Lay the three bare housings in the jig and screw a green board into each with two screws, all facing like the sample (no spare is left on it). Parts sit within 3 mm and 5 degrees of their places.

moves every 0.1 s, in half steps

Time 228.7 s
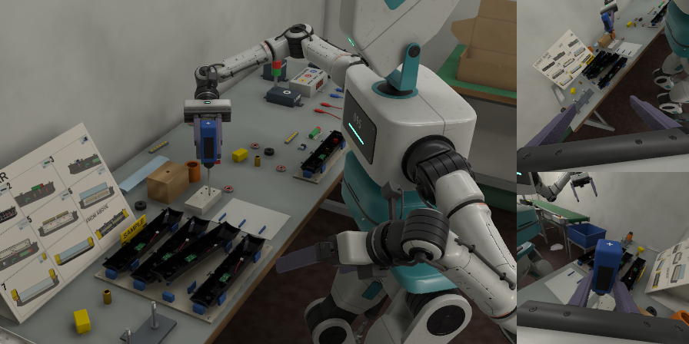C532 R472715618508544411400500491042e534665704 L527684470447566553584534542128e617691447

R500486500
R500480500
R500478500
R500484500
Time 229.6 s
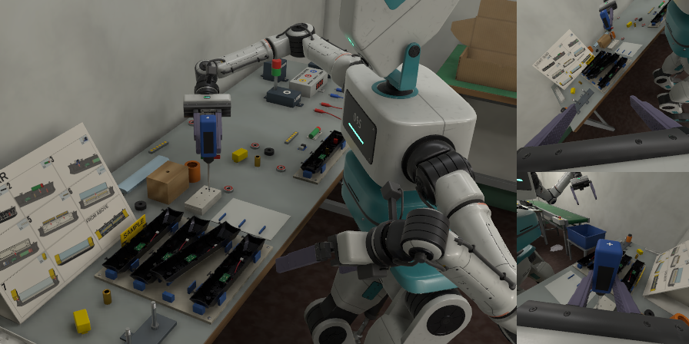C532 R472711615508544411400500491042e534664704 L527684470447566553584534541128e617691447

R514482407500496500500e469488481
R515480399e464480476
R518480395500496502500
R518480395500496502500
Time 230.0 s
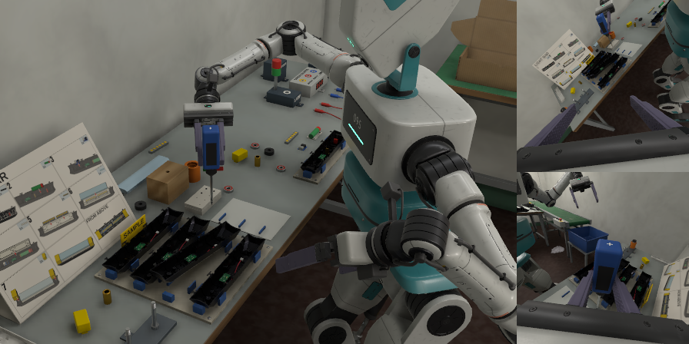C532 R475707594511545411401500488042e526661699 L527685470447566553584534542128e616691447

R516480393498496500500
R514482393
R516484395500498500500e448474444
R516484395500496500500
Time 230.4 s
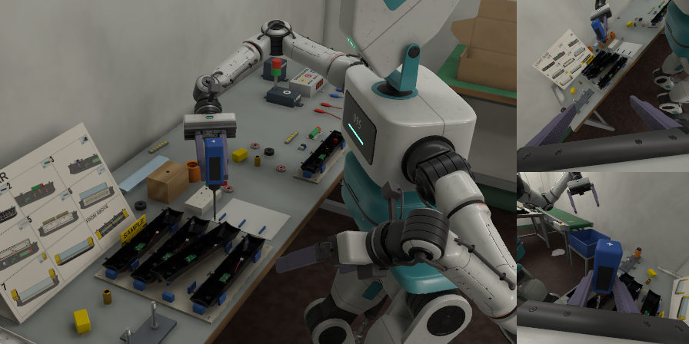C532 R479704570513545412401500485042e514657688 L527684470447566553584534542128e616691447

R516486393
R514492393500496502500
R514496395500496502500
R514506397498496500500
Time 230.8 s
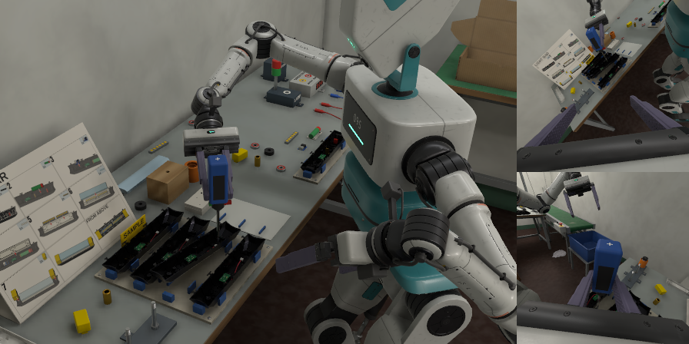C532 R483702547517545412402500481042e503654671 L527684470447566553584534542128e616691447

R514526407498496500500e464510421
R512544425
R505548458500498502500
R499544487
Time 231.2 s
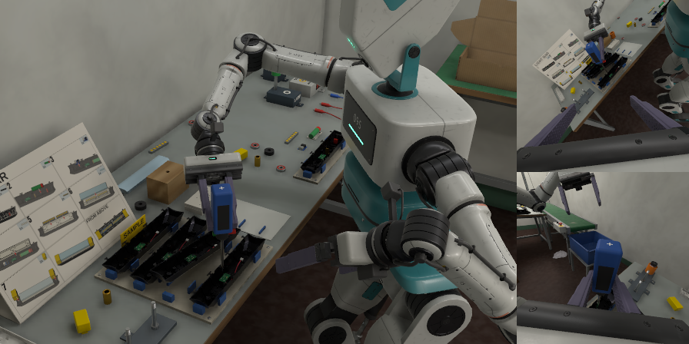C532 R485710530519545413402500478042e496658657 L527685470447566553584534542128e616691447

R496526501
R500510502
R500500500
hold
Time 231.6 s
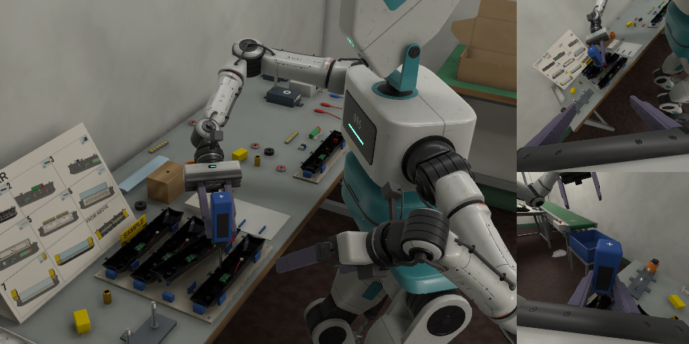C532 R485714530519545413402500479042e496660657 L527684470447566553584534542128e616691447

hold
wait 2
R500502500498500498500
R500506502
R500508502
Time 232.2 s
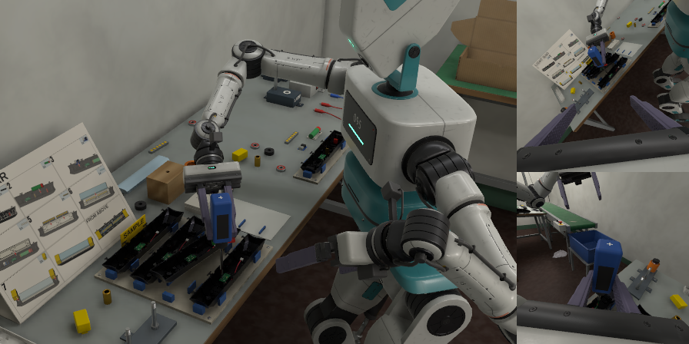C532 R485715530520544413402501478042e496662657 L527685470447566553584534542128e616691447

R500506500
hold
R500502500
hold
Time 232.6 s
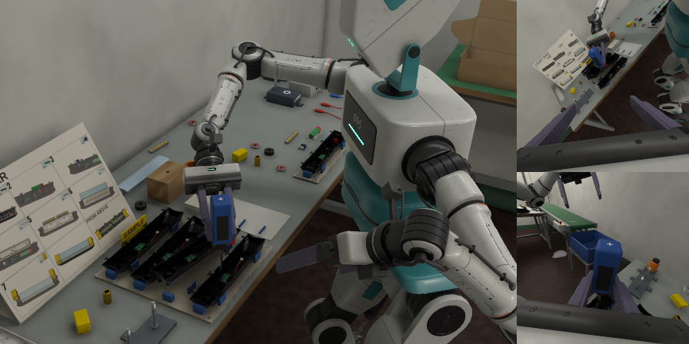C532 R485716530519544412402500479042e496662657 L527684470447566553584534542128e616691447

hold
R500504502
hold
R502506500
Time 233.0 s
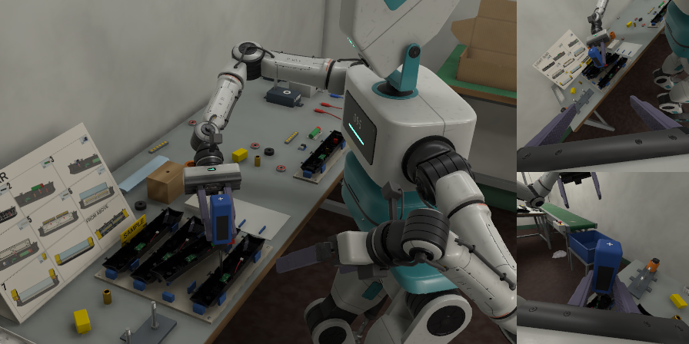C532 R485716531519544412402500479042e496663657 L527684470447566553584534542128e616691447

hold
R502506500502500498500
hold
R502506500
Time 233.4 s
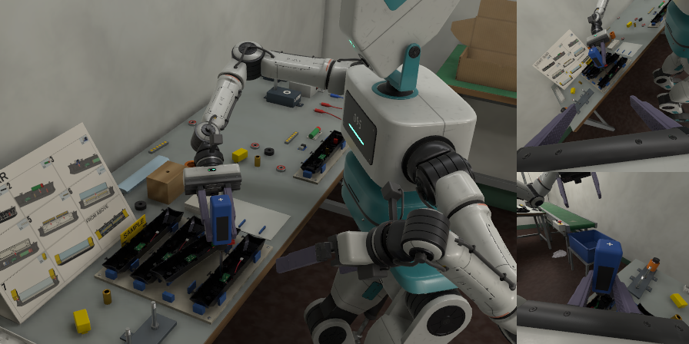C532 R485716530519544412402500479042e496663657 L527684470447566553584534542128e616691447

hold
hold
R500508500502500500500
hold
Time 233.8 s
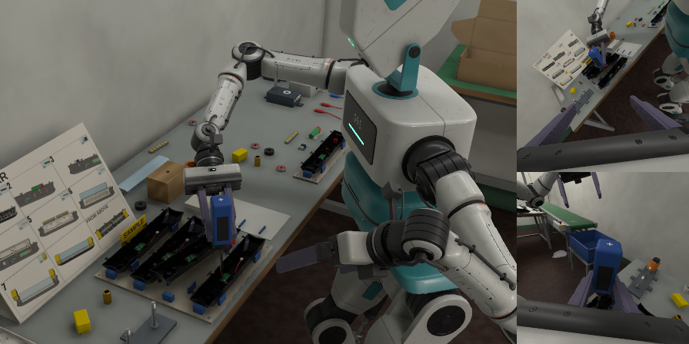C532 R485716531519544413402501479042e496662657 L527684470447566553584534542128e616691447

hold
hold
hold
hold
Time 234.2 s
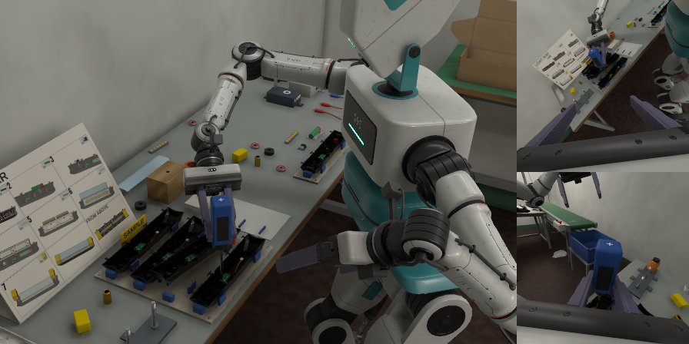C532 R485716530519544412402501479042e496663657 L527684470447566553584534542128e616691447

hold
hold
hold
hold
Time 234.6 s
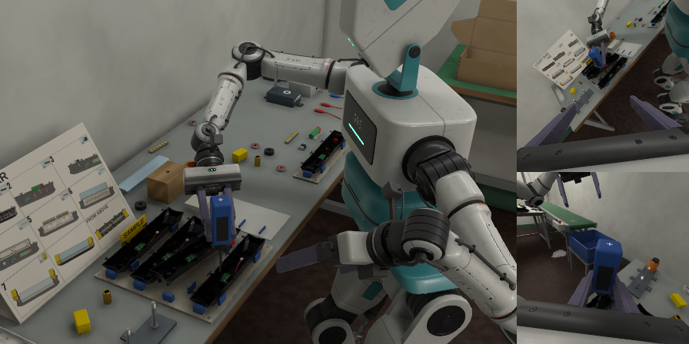C532 R485716530519544412402500479042e496663657 L527684470447566553584534542128e616691447

hold
hold
hold
hold
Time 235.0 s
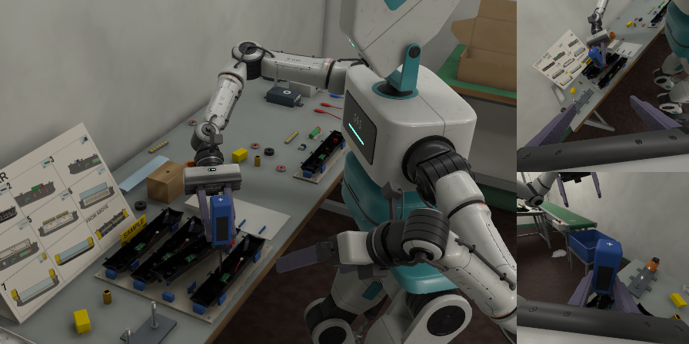C532 R485716530519544412402500479042e496662657 L527684470447566553584534542128e616691447

hold
hold
hold
R502510500
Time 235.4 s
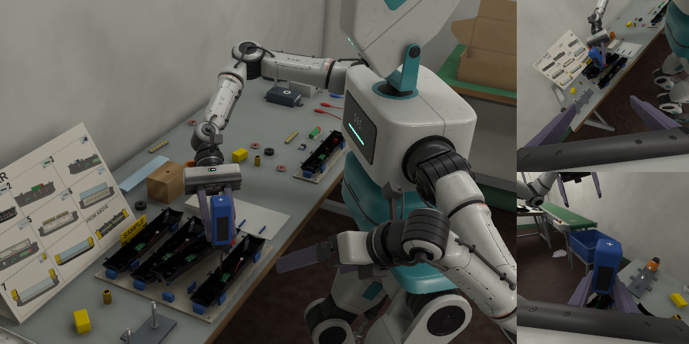C532 R485716531519545413402500479042e496662657 L527684470447566553584534542128e616691447

hold
hold
hold
hold
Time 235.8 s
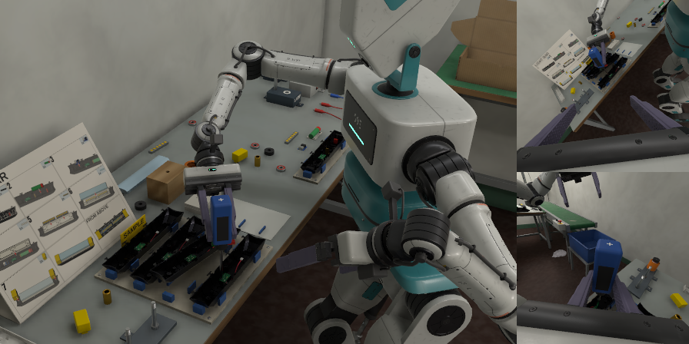C532 R485716531519545413402500479042e496662657 L527684470447566553584534542128e616691447

hold
R502510500
hold
hold
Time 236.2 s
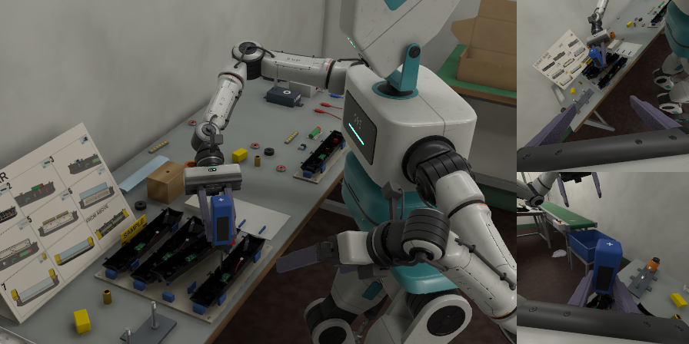C532 R485716531519544412402500479042e496662657 L527684470447566553584534542128e616691447

hold
hold
hold
hold
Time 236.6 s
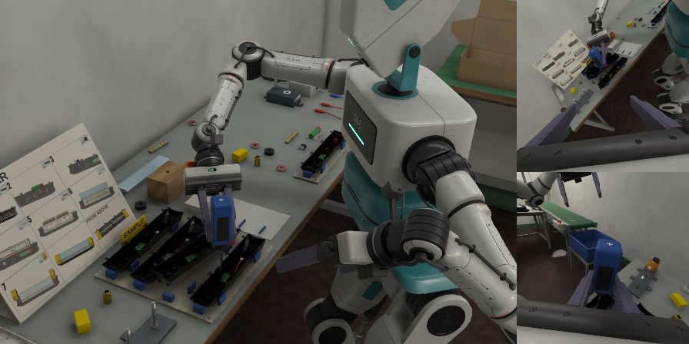C532 R485716531519544412402500479042e496662657 L527684470447566553584534542128e616691447

hold
hold
hold
hold
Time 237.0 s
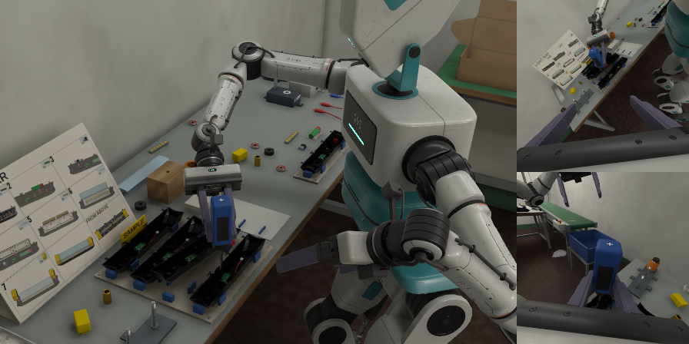C532 R485716531519544412402500479042e496663657 L527684470447566553584534542128e616691447

hold
hold
hold
R502510500
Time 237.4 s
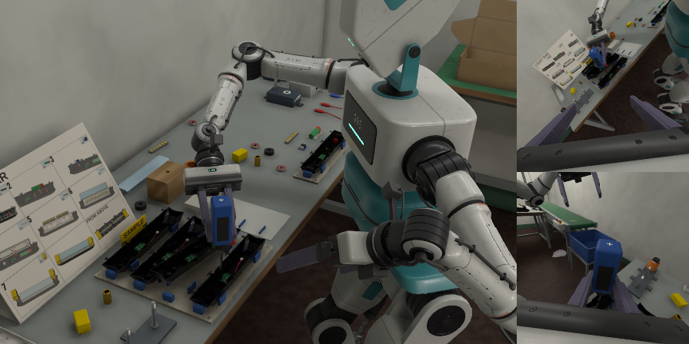C532 R485716531519544412402500479042e496663657 L527684470447566553584534542128e616691447

R500512500502500498500
hold
R502512500
R502514500
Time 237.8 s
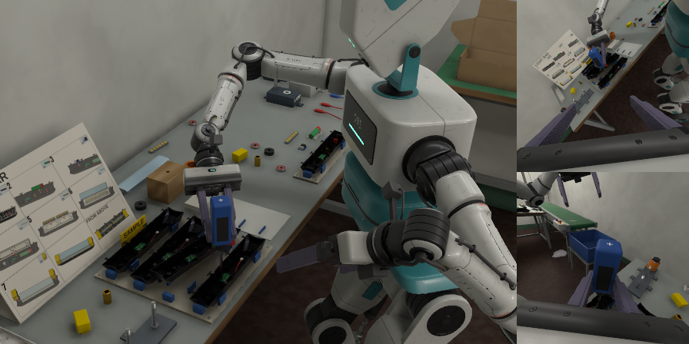C532 R485716531519545413402500479042e496663656 L527684470447566553584534542128e616691447

hold
R502516500
hold
hold
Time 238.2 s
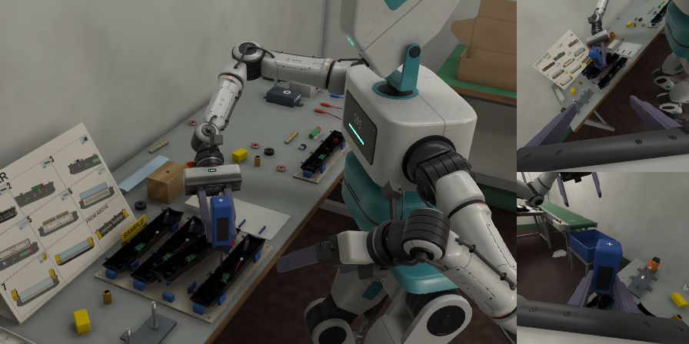C532 R485717531519545413402500479042e496663657 L527684470447566553584534542128e616691447

R502518500
hold
R502518500504500499500
R502520500
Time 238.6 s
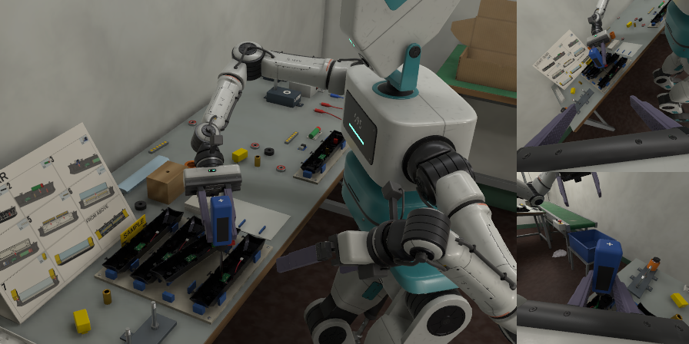C532 R485717530519545413402500479042e496663656 L527684470447566553584534542128e616691447

hold
R502520502
R502522502
hold
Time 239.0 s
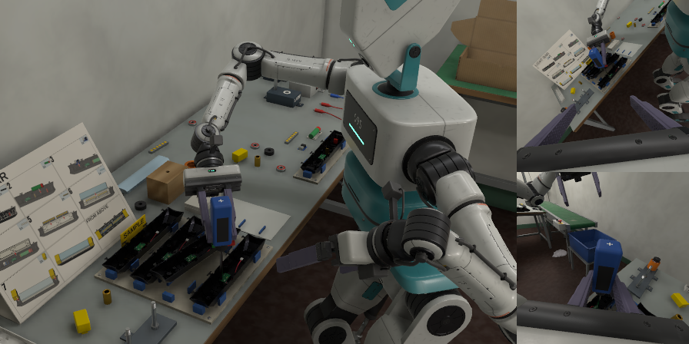C532 R485717531519545413402500479042e496663656 L527684470447566553584534542128e616691447

R504524503
hold
hold
R502526502
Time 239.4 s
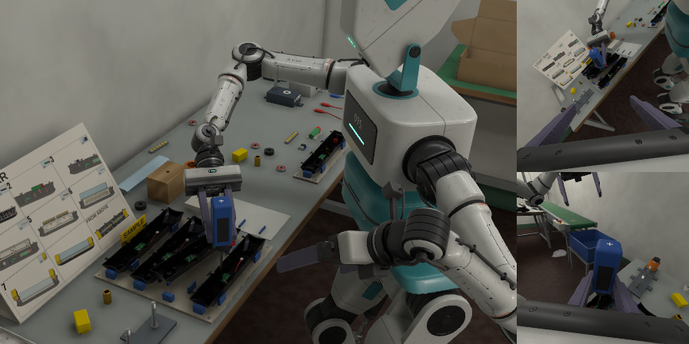C532 R485717531519544412402500479042e496663657 L527684470447566553584534542128e616691447

hold
hold
hold
hold
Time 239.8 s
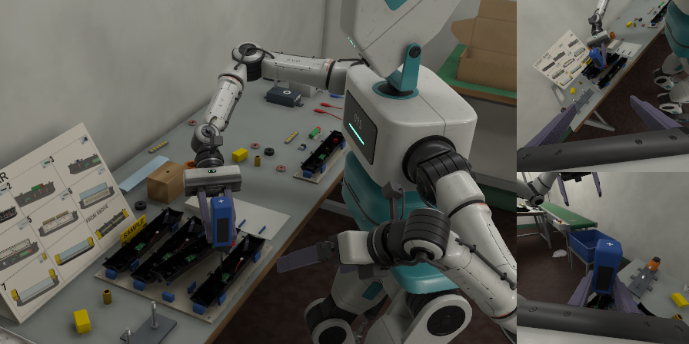C532 R485717531519544412402500478042e496664657 L527684470447566553584534542128e616691447

R502526500
R502528500
hold
R504528503
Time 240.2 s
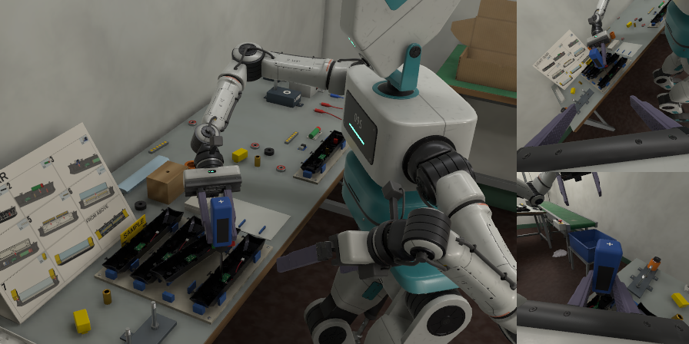C532 R485717531520545413402500478042e496664656 L527684470447566553584534542128e616691447

hold
hold
hold
R502520500
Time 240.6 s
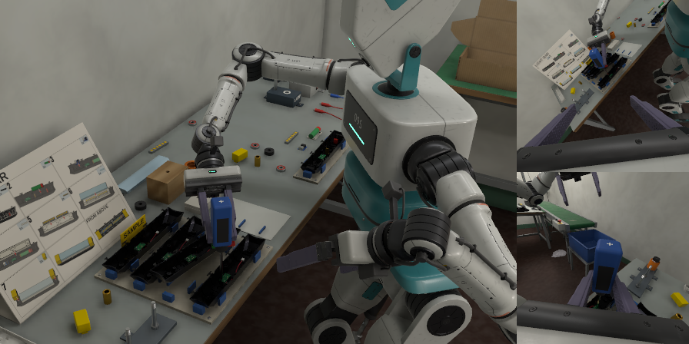C532 R485717531519544412402500479042e496664657 L527684470447566553584534542128e616691447

R502514500502498498500
R500506500
R500500500500500500500
hold
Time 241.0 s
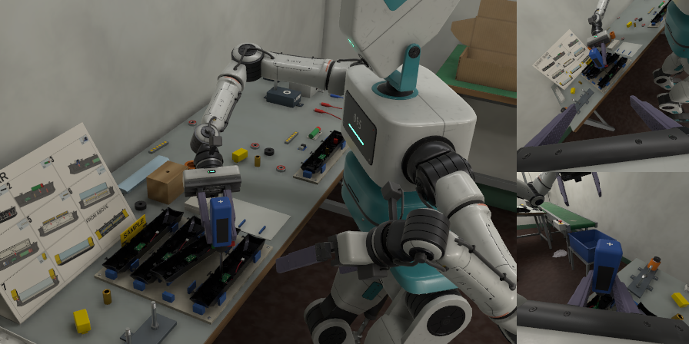C532 R485717531519544413402501479042e496664657 L527684470447566553584534542128e616691447

hold
R500504500
R502508500
R502512500502500498500
R502514500
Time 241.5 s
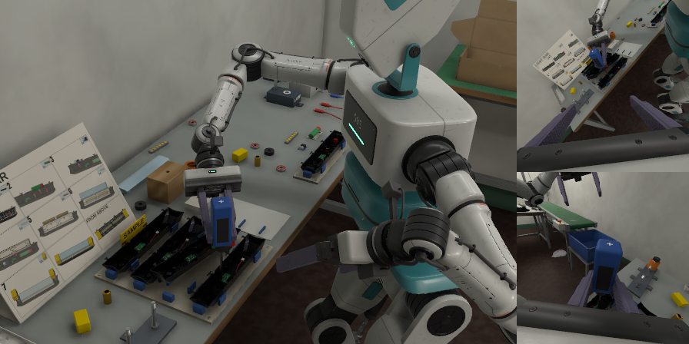C532 R485717531519544412402500479042e496664657 L527684470447566553584534542128e616691447

R502518500
R502522502504500499500
R502524502
R502526502
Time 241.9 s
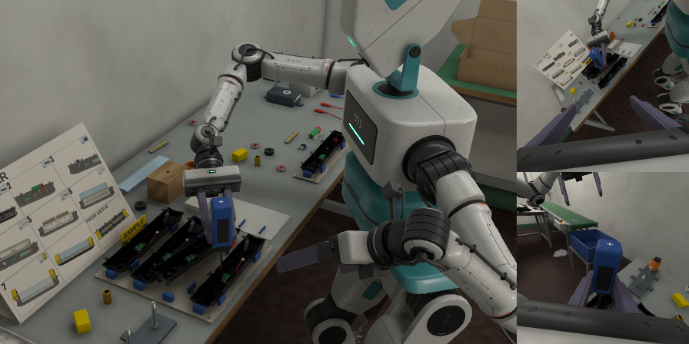C532 R485717531520545413403500478042e496664656 L527684470447566553584534542128e617691447

R502528502
hold
hold
R496498501
R487470503
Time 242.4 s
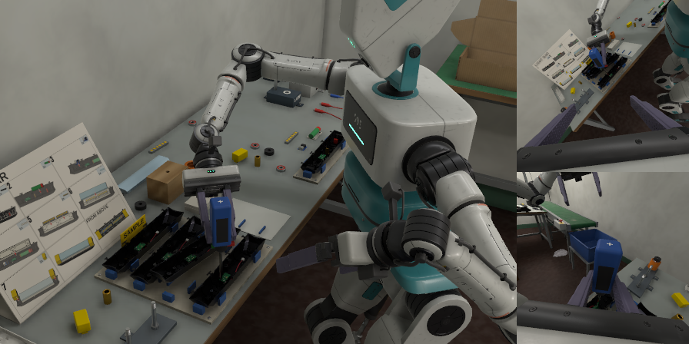C532 R484717531520545413402501478042e496664656 L527685470447566553584534542128e617691447

R481440510e505448503
R478426526502502502500
R476442556500504500500
R474464586498506500500
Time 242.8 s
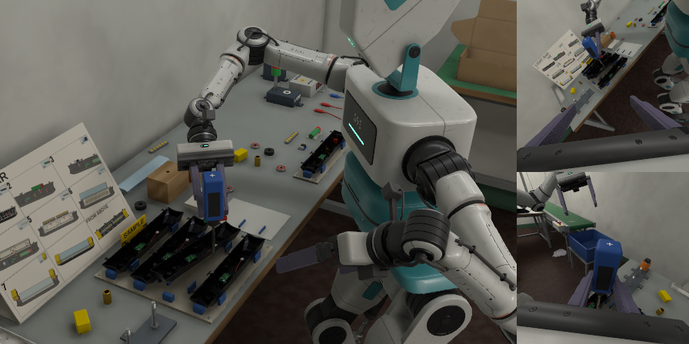C532 R479704540518547413402501481042e498654661 L527684470447566553584534542128e616691447

R476482603
R480492606498502500500
R482500607498504500500e544508575
R484506607
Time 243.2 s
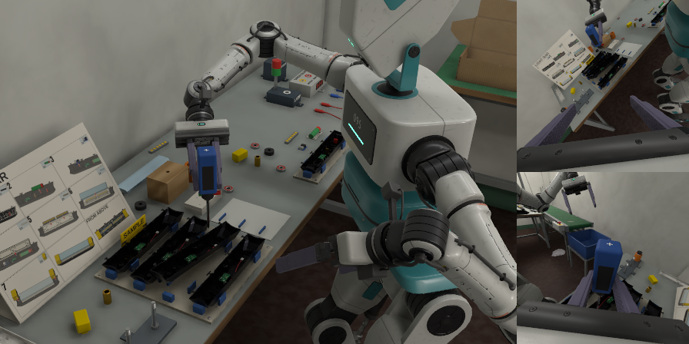C532 R475703560515545412401501484042e507655679 L527684470447566553584534542128e616691447

R484508607500504500500
R482512607500504500500
R484512607
R484514607500502500500e546514544
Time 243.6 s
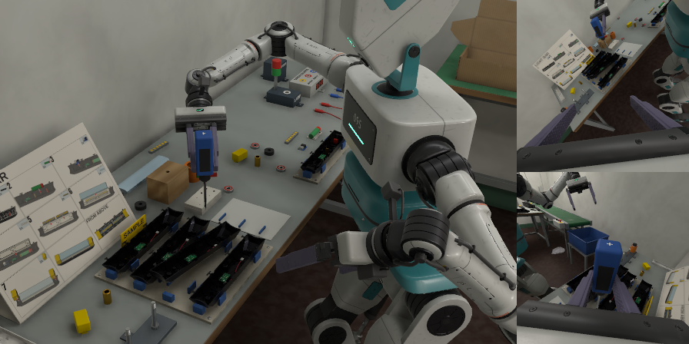C532 R471705587513545412401501486042e518659692 L527684470447566553584534542128e617691447

R484514605500504500500e543508538
R484514605498504500500
R484516605498504500500
R482520603
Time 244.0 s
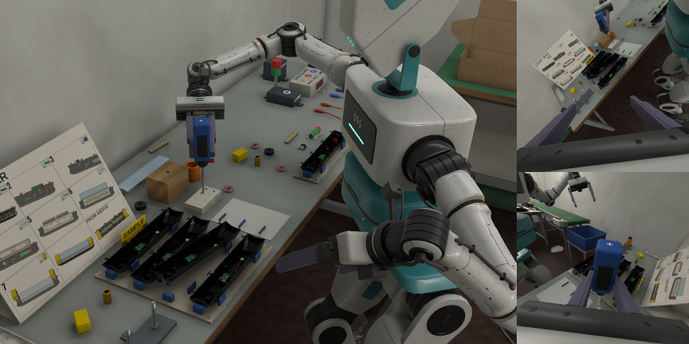C532 R468708607510544411401501489042e527662700 L527684470447566553584534542128e617691447

R487520583500502502500
R490518557
R496510530500502500500
R498504510
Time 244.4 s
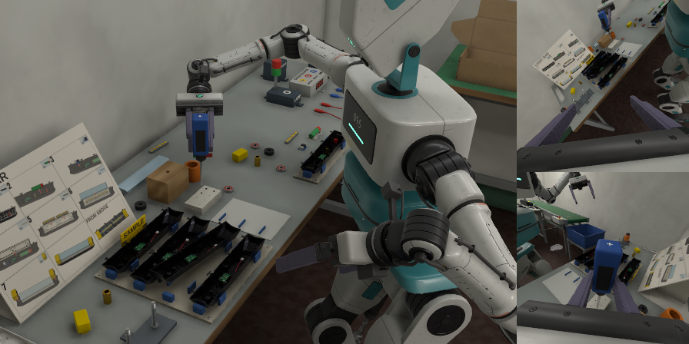C532 R466712621508544411400500491042e530665702 L527684470447566553584534542128e617691447

hold
hold
R500498500
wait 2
R500508498
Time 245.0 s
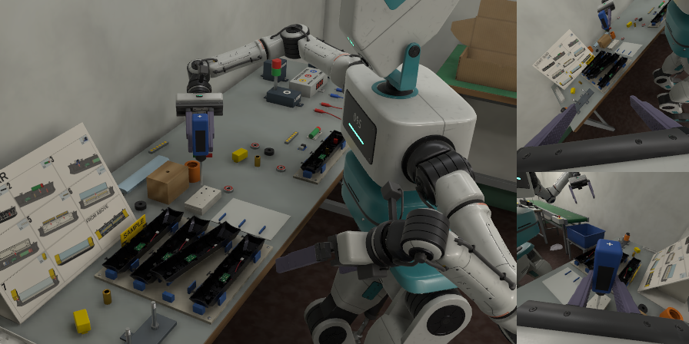C532 R466712621508544411400500491042e530665702 L527684470447566553584534542128e617691447

R500516498
R500518498
R500514500
R500512500502500500500
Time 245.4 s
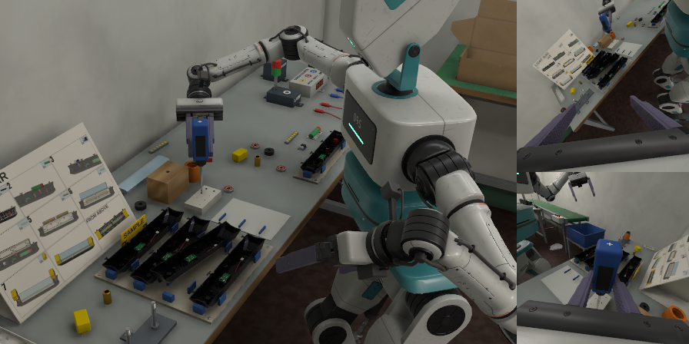C532 R466716621508544411400500491042e530665702 L527684470447566553584534542128e617691447

R502510502
R502506502
R502508502
hold
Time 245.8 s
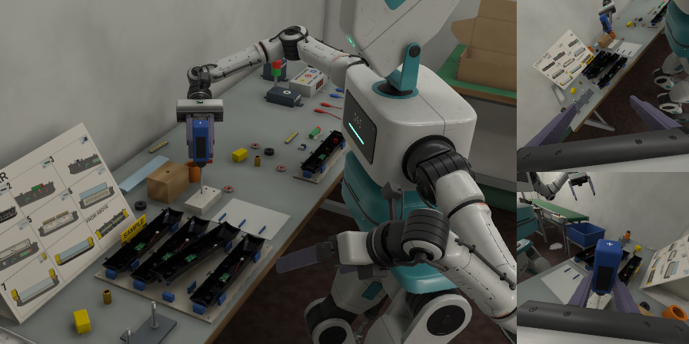C532 R466717621508544411400500491042e530666702 L527684470447566553584534542128e617691447

hold
hold
hold
hold
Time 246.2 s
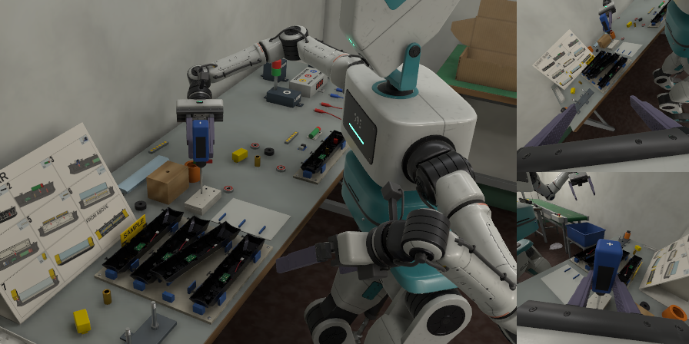C532 R466717621508545411400500491042e530666702 L527685470447566553584534542128e617691447

hold
hold
hold
hold
